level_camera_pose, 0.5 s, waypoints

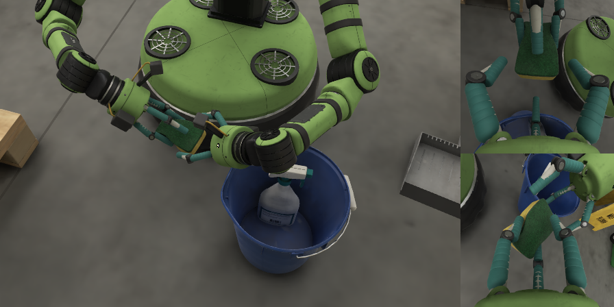R -107 728 538, 79 60 -16, 47 -74 -48, 51. L -60 748 520, -65 58 49, 8 -58 81, 102. Camera 1083, 1 84 55, 100 -1 0
R473682385579560484547426452051 L485687380435558549508442581102

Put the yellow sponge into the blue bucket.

R473682385579560484547426452049 L482690382437558551509441580102
